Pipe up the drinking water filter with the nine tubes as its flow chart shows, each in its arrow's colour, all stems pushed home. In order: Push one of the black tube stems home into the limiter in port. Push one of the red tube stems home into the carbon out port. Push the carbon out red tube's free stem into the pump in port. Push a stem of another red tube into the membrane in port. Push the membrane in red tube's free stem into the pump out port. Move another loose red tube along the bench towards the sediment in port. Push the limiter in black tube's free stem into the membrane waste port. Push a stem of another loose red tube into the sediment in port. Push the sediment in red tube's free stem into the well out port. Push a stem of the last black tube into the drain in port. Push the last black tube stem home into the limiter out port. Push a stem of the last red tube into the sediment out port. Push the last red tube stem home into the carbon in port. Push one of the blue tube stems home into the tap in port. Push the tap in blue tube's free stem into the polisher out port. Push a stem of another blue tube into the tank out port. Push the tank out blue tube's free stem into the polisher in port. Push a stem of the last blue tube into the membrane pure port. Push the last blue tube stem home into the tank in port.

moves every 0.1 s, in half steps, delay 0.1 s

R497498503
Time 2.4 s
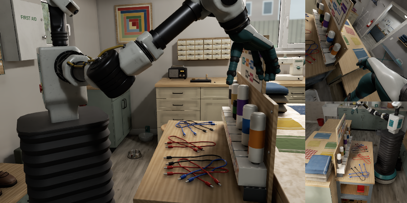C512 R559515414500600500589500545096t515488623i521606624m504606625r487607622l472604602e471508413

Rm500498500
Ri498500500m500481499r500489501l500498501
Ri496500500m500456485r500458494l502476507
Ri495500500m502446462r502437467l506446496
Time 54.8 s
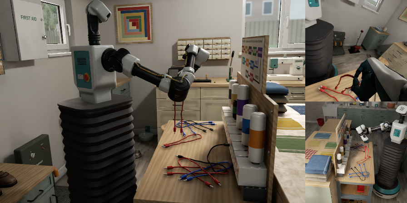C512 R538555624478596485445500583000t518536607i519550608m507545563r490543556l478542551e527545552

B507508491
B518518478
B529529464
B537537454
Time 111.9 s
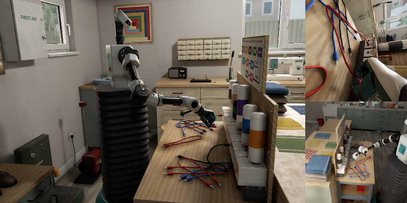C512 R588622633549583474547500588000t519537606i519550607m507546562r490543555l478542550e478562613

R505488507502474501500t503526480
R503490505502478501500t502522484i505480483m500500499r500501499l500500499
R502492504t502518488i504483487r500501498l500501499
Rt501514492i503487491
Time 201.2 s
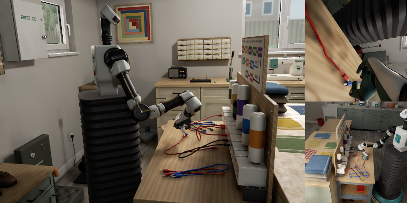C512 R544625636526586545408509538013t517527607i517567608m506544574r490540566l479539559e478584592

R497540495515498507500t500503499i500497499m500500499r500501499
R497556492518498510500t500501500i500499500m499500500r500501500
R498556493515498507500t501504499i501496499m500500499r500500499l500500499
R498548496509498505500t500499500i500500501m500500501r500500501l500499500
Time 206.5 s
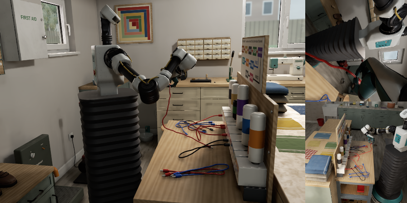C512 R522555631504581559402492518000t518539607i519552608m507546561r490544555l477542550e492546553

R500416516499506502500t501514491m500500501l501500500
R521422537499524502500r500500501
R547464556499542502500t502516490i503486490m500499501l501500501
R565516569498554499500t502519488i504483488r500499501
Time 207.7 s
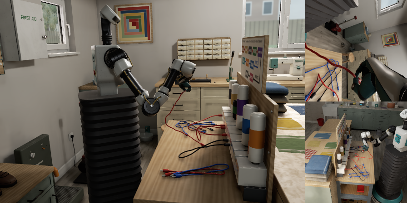C512 R554570656545582535446494584000t518539607i519552608m507545563r490543556l478542551e493576592

R573594528493556499500
R576600522493556499500
R575598517493554499500
R573600513493552499500
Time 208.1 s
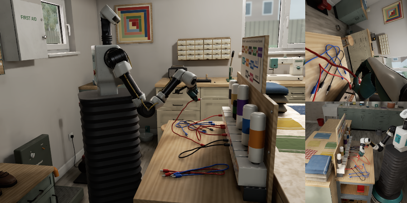C512 R569587660553584515479496598000t518539607i519552608m507545563r490543556l478542551e485584614

R574600508496552499500
R573596507496548499500
R568590503496542499500
R561580499496532499500
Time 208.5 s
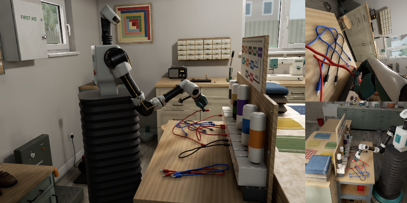C512 R584606662554584495511498599000t518539607i519552608m507545563r490543556l478542551e483584626

R551568496497524497500
R539552494497518497500
R526540494498512499500
R514520496498506499500
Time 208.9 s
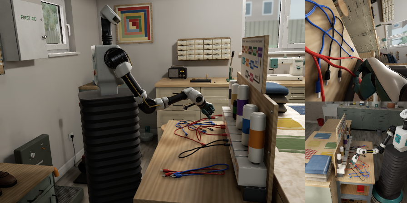C512 R594618661552584486526500596000t518539607i519552608m507545563r490543556l478542551e486581630

Rt504526480i506477480
Rt503522484i505480484m500500499r500501499l500500499
Rt502518488i504483488m500501498r500501498
R497498500t501514491i503487491m500500498
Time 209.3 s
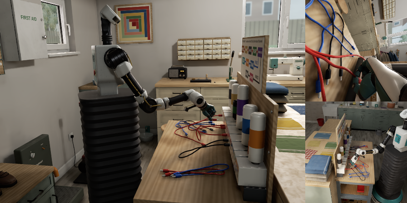C512 R595620660552584485528500596000t518539607i519552608m507546562r490544555l478542550e488581630

Rm500499500
Ri503487491m500499501r500500501l501500501
hold
hold
R505496488500508500500m500500501
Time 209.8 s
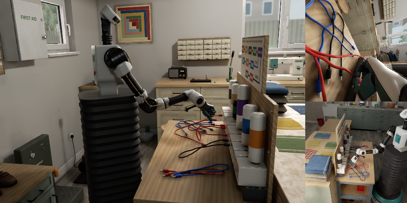C512 R595620660552584485528500596000t518539607i519552608m507545562r490544555l478542550e488581630

R515494476502514501500
R523494473502514501500
R525494477499510502500
R522496487499506502500
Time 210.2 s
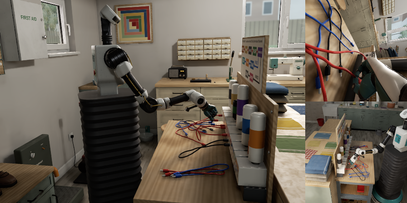C512 R598620657551584482534499594000t518539607i519552608m507545562r490544556l478542551e489580629

R515494495
R511494499
R510496498
R508496499
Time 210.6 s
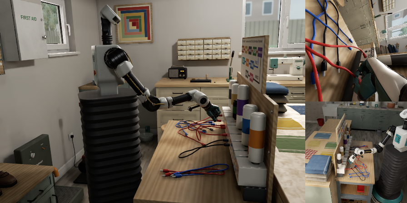C512 R601620655549585481536500593000t518539607i519552608m507545563r490544556l478542551e493578628

R507496498500500497500
R508494499497500492500t502516490i503486490
R513494498495500488500t502519487i504483488r500499500
R517494496495500488500t502521485i504481486
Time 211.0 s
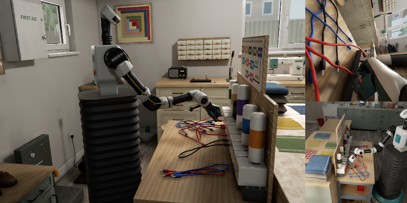C512 R603620654550584480536500593000t518539607i519551608m507545563r490544556l478542551e494577628

R521492494496500489500t503523483i505479484
R524492494t504526480i506478481
R531488495t504528478i506476479
R533486492
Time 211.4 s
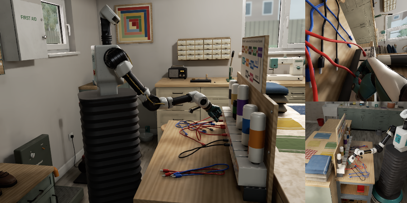C512 R604620654555581478536500593000t518539606i519551607m507545563r490543556l478542551e494577629

R531486492i506476480
Rt504527480
R524488494
R511490496
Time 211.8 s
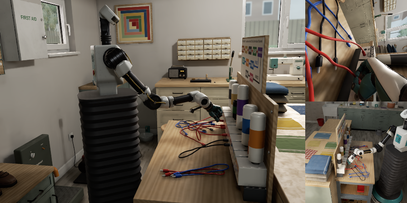C512 R606620654555581478536500593000t519539605i520551606m507545563r490543556l478542551e496576629

R498492499
R496494499
hold
hold
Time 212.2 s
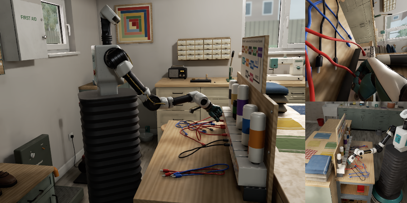C512 R606620654556580478536500593000t518539606i519551607m507545563r490543556l478542551e494577629

hold
R498494499t503524482i505479483m500500501r500500501l501499501
R497494500t501512492i502492493m500500502r500499504l500500503
R496494499t499495498i499509499m500499506r500498508l501498506
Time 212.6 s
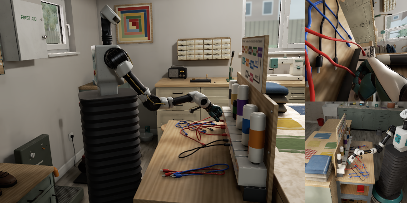C512 R605620654556580478536500593000t518539606i519551607m507545563r490543556l478542551e494577629

R494492500t499488501i498515500m500499510r500498505
R493484502t500486502i498515501l500499503
R493474505t500491501i499510501m499500505r500500502l500500502
R495466503t500498500i500502501
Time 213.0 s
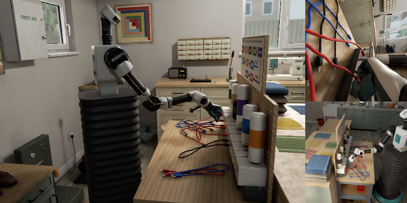C512 R605618654556580478536500593013t517527607i517567607m507544573r490541563l479540557e493578629

R492460501t500501499i500499500m500500501r500500502l500500502
R481462492500504500500i500498500r500500502
R470468477500510500500l500499501
R452476451502518501500
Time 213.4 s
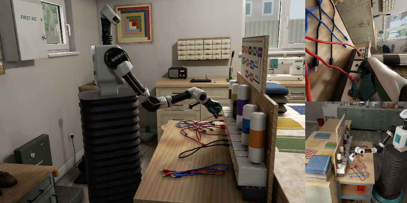C512 R603612653556580477538500593014t517527606i517567608m506544574r490541565l478540559e492579629

R439480427502528501500
R426488405502534504500
R422492397502538504500
R422496391502540504500
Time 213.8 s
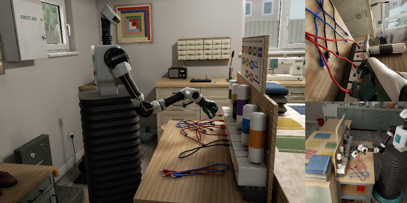C512 R591609638550581469554499584013t517527606i517567608m506544574r490541566l478539559e482585622

R423498393500540503500
R431500402500536503500
R439502411500532503500
R450502429502526501500
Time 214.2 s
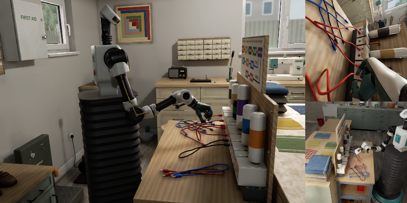C512 R577610618539583459573500569013t517527606i517567608m506544574r490541566l478539559e469590608

R462500446502520501500
R476498469502512501500
R490498487499506502500
hold
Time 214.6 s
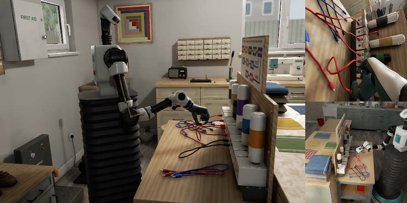C512 R570610608533583456580499560013t517527606i517567608m506544574r490541566l478539559e462590598

hold
hold
hold
B500500501
B499502508
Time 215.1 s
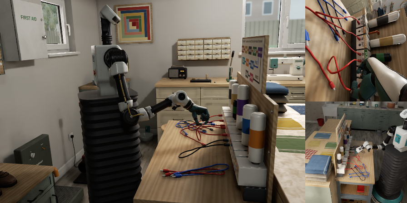C512 R571610608533583455581500559013t517527606i517567608m506544574r490541566l478539559e462590598

B496504521
R499496504 B493507536
B490510550
B488513561
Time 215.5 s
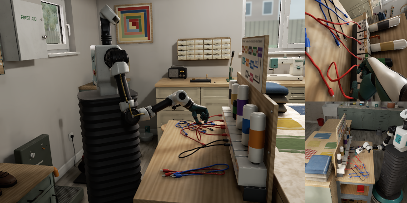C512 R571611616535583457577500563013t517527606i517567608m506544574r490541566l478539559e463590601

B486514569
B484515575
B484515577
B485515574
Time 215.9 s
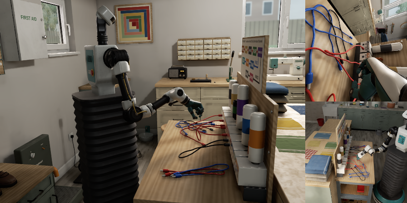C512 R569610647543583464564500577013t517527606i517567608m506544574r490541566l478539559e466590611

B486514570
B488512562
B490509550
B493507536
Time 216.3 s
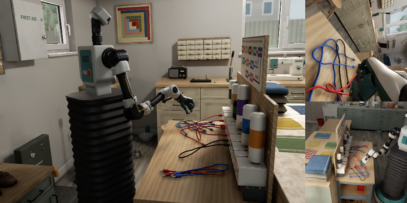C512 R560610678549583474547500588013t517527606i517567608m506544574r490541566l478539559e467590622

B496504520
hold
hold
hold
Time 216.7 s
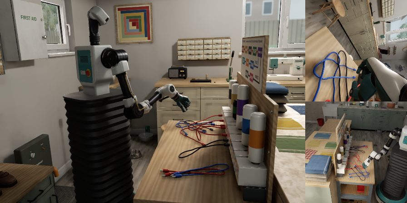C512 R556610688551583477541500591013t517527606i517567608m506544574r490541566l478539559e467590626

hold
hold
R495504475500508500500
R496514446502516501500
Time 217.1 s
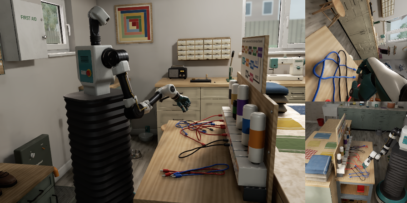C512 R556610688551583477541500591013t517527606i517567608m506544574r490541566l478539559e466590626

R493526413500526503500
R491530393503532503500
R490534379503536503500
R490536373503538503500
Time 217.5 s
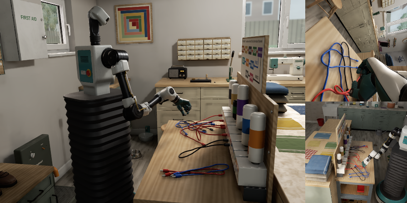C512 R555615674545584471554500584013t517527606i517567608m506544574r490541566l478539559e466588613

R490534379500538503500
R489532386500536503500
R492528401502532501500
R493524415503526503500
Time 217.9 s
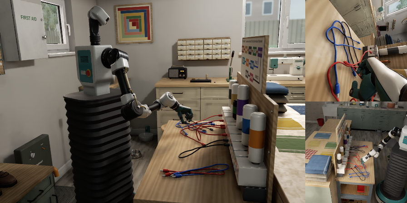C512 R553622650536586463572500569013t517527606i517567608m506544574r490541566l478539559e467578591

R495518438502520501500
R496512455502514501500
R497506476500510500500
hold
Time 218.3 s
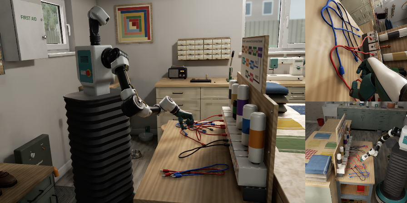C512 R552626636529587459582500558013t517527606i517567608m506544574r490541566l478539559e469570580

hold
R500498503
hold
R503506497t500502499i500498499
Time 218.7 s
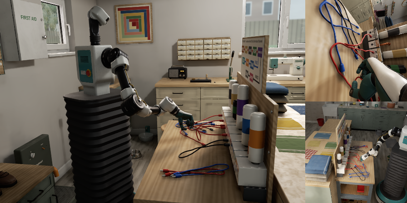C512 R552627635528587459583500556013t517527606i517567608m506544574r490541566l478539559e469569579

R505520488t501509497i502491496m500500498r500500498l501500499
R508538481t500504499i501496499m500500499r500499500l501500500
R508548478t501510496i502490496m500500498r500500498l500500498
R506548484t500499501i500500501m500500501r500500501l500500501
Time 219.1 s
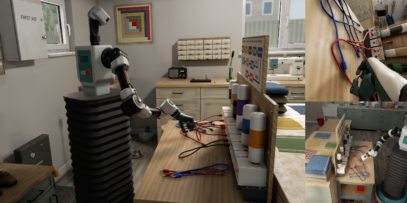C512 R553632632528587459583500556004t518533604i519561605m506544573r490540565l479539559e468569580

R503542490t500496503i499504503
R501528498t499494503
R500514500
R500502503
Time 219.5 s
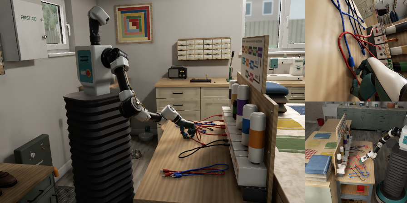C512 R554639630528587459583500556007t518531606i518562607m506544574r490540566l479539560e465573582

R499500502499502502500i499502500
Ri499502501
hold
Rt500504500i500497501
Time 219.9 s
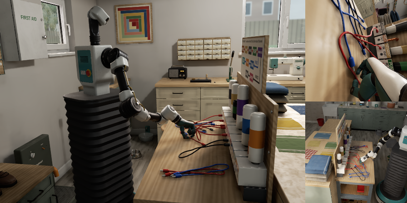C512 R554639630528587458583500556008t517531606i518563607m507544574r490540566l479539560e465573583

Ri500496501
R502500501t500504500
R500500500i500495500
Rt500502500i500495500
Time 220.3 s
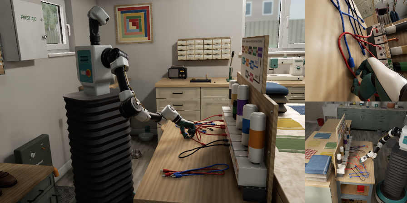C512 R554639630528587458583500556002t517535606i518560608m507544574r490540566l479539560e465573583

Rt500502500
Rt500497500i500496500
Ri500496500
Ri500496500
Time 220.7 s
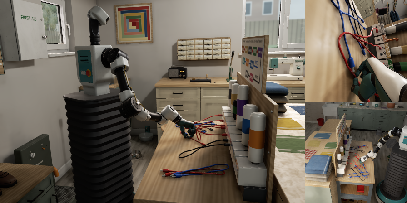C512 R554639630528587458583500556000t517535606i519555607m507544574r490540566l479539560e465573583

Ri500496500
Ri500496500
hold
Ri500496499
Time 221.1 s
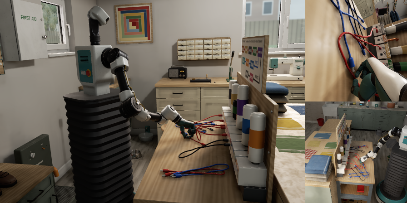C512 R554639630528587458583500556000t517533606i519551607m507544574r490540566l479539560e465573583

Rt501505498i501496498
Rt502516492i503487491m500500498r500500498l500500498
Rt503525484i505480483m500500497r500500497
Rt504527481i506477479m500500497l501500497
Rt504527480i506476478m500500497r500500497
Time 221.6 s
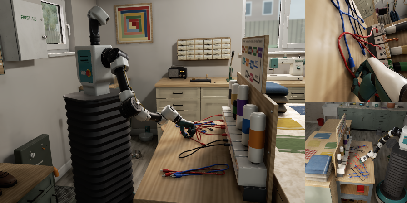C512 R554639630528587458583500556000t517535606i519550607m507544572r490540564l479539558e465573583

Rt504528480m500500497r500500497l501501498
Rm500500497r500500497l500500498
Ri507475476m500500497r500500497l500500498
Rt505528479m500500497l500500498
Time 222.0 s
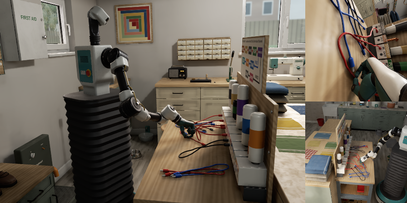C512 R554639630528587458583500556000t517536606i519551608m507544568r490540561l479540555e465573583

Rm500500497r500501497l500501498
Rm500500497l500501498
R497500500m500501498l500501498
R487494502500508500500m500501498r499501499
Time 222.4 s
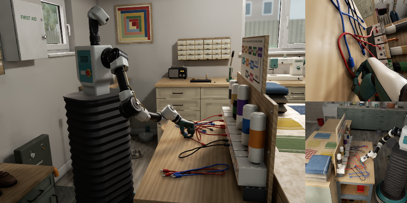C512 R554639630528587458583500556000t517536607i519551608m507544564r491541558l479540552e465573583

R471488507500518500500l500501499
R456482512500530500500r499501499
R449484517498538499500t504525482i506477479r500501499l500501499
R448488518498544499500t503521486i505479483m500501498r500501498l500501498
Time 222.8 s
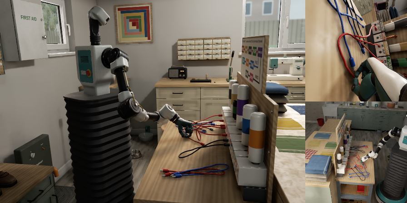C512 R549638631523587456588500547000t517536607i519551608m507545562r490542556l478542551e462575584

R446494517498546499500t503517489i504483487r500501498
R447498516500548500500t503519488i505482486m500500499r500501499
R449502517499546502500t503522485i505480482m500500501r500501500l500500501
R453502515499542502500t503518488i504483486l500500501
